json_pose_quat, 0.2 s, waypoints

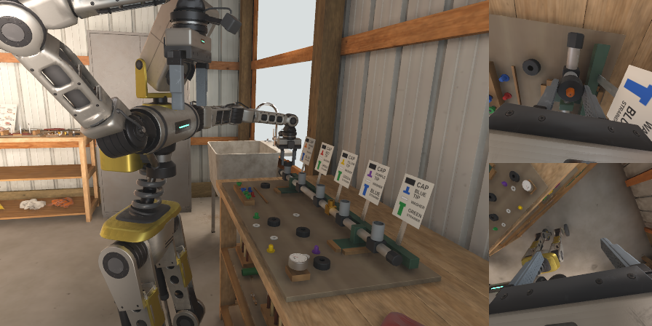R 256 -312 467, 0 0 -100, 0 -100 0, 110. L 380 661 134, 0 0 -100, 94 33 0, 45. Base. Camera 482 -897 499, -19 95 -23, 98 21 2
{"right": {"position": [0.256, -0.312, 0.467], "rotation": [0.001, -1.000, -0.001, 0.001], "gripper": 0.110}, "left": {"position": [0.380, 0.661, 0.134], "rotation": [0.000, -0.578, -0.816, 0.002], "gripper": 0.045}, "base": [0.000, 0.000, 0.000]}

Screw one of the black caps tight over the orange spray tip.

{"left": {"rotation": [0.001, -0.757, -0.654, 0.002], "gripper": 0.035}, "base": [0.000, 0.000, 0.001]}
